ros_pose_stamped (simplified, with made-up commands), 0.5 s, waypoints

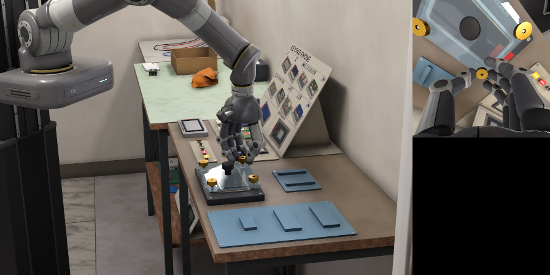R 520 244 861, 0 0 -100, -97 24 0, 22, tips 0 -22 175, 30 15 177, 0 23 178, -30 16 177. Camera 1349 -1352 1523, -48 81 -32, 86 50 -2
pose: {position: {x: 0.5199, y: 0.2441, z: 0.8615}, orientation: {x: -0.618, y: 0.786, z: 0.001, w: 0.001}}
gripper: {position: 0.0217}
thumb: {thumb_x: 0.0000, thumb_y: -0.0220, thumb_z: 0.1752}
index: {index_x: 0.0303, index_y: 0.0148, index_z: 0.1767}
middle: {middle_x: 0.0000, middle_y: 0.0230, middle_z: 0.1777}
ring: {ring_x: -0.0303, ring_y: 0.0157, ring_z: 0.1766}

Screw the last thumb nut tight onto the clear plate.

pose: {position: {x: 0.5188, y: 0.2426, z: 0.8622}, orientation: {x: -0.128, y: 0.992, z: 0.001, w: 0.002}}
gripper: {position: 0.0079}
thumb: {thumb_x: 0.0000, thumb_y: -0.0166, thumb_z: 0.1734}
index: {index_x: 0.0303, index_y: 0.0146, index_z: 0.1768}
middle: {middle_x: 0.0000, middle_y: 0.0163, middle_z: 0.1757}
ring: {ring_x: -0.0303, ring_y: 0.0158, ring_z: 0.1766}
